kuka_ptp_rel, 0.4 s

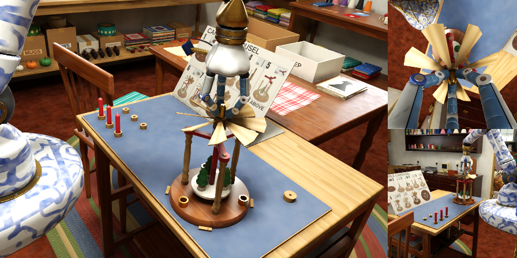R joints -19 24 -48 95 19 69 -34, 495 -135 265, 2 0 -100, 100 2 2, 15, tips 0 -15 145, 13 7 147, -15 8 146. Torso joints 519. Base. Camera 82 -640 606, 48 70 -52, 85 -52 9

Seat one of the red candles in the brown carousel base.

GRIP(26.1)
SET_thumb({thumb_x 0.0, thumb_y -4.4, thumb_z 1.3})
SET_index({index_x 4.3, index_y 3.3, index_z 0.8})
SET_middle({middle_x -3.9, middle_y 2.8, middle_z 0.8})
